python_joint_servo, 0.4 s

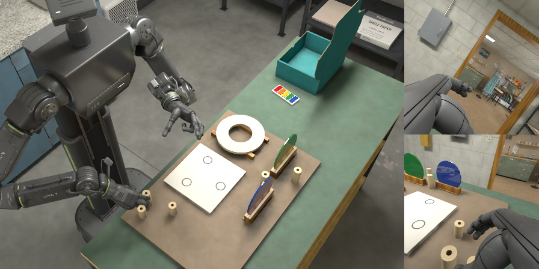R joints -5 63 -31 137 30 -44 67, 357 -142 963, -4 52 -85, 100 8 0, 48, tips 13 9 104, 20 71 105, 6 70 105, -8 34 55, -18 33 50. L joints 23 12 -38 143 -9 -72 104, 455 -16 1241, 50 -85 -18, -87 -48 -14, 81, tips 13 11 103, 20 -89 104, 5 -89 105, -9 -34 56, -18 -33 50. Torso joints 830. Base. Camera 992 -566 2205, -40 48 -78, 78 62 -2
right.servo_j([-0.088, 1.092, -0.536, 2.397, 0.522, -0.764, 1.174])
right.gripper.move(0.048)
right.move_thumb(0.013, 0.009, 0.104)
right.move_index(0.020, 0.071, 0.105)
right.move_middle(0.006, 0.070, 0.105)
right.move_ring(-0.008, 0.034, 0.055)
right.move_little(-0.018, 0.033, 0.050)
left.servo_j([0.396, 0.210, -0.672, 2.489, -0.161, -1.250, 1.823])
left.gripper.move(0.081)
left.move_thumb(0.013, 0.011, 0.103)
left.move_index(0.020, -0.089, 0.104)
left.move_middle(0.005, -0.089, 0.105)
left.move_ring(-0.009, -0.034, 0.056)
left.move_little(-0.018, -0.033, 0.050)
torso.move(0.830)
base.move(0.000, 0.000, 0.000)

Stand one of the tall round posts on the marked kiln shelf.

right.servo_j([-0.103, 0.943, -0.613, 2.309, 0.397, -0.755, 1.132])
right.gripper.move(0.035)
right.move_thumb(0.013, 0.016, 0.104)
right.move_index(0.020, 0.063, 0.105)
right.move_middle(0.006, 0.062, 0.105)
right.move_little(-0.017, 0.032, 0.050)
left.move_thumb(0.013, 0.010, 0.103)
left.move_ring(-0.009, -0.033, 0.056)
